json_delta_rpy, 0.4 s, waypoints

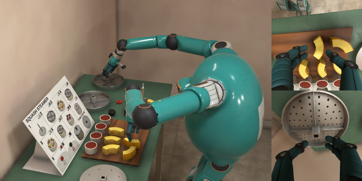R 715 -289 76, 44 -7 -90, 18 98 1, 46, tips 0 -32 145, 12 31 147, -12 31 147. L 334 262 79, 0 -1 -100, -1 100 -1, 48, tips 0 33 145, 12 -32 146, -12 -32 147. Base. Camera -160 1551 1097, 31 -82 -49, -93 -36 2

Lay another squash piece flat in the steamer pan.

{"right": {"position": {"x": 0.0, "y": -0.2, "z": 0.4}, "thumb": {"thumb_x": 0.0, "thumb_y": -0.2, "thumb_z": -0.1}, "index": {"index_x": 0.0, "index_y": -0.5, "index_z": -0.1}, "middle": {"middle_x": 0.0, "middle_y": -0.5, "middle_z": -0.1}}, "left": {"position": {"x": 0.8, "y": 8.7, "z": -1.0}, "rotation": {"roll": 0.1, "pitch": 0.0, "yaw": -0.1}, "thumb": {"thumb_x": 0.0, "thumb_y": 0.1, "thumb_z": -0.4}, "index": {"index_x": 0.0, "index_y": -0.1, "index_z": -0.1}, "middle": {"middle_x": 0.0, "middle_y": -0.1, "middle_z": -0.1}}, "base": {"forward": 0.0, "left": -0.2, "turn_left": 0.0}}
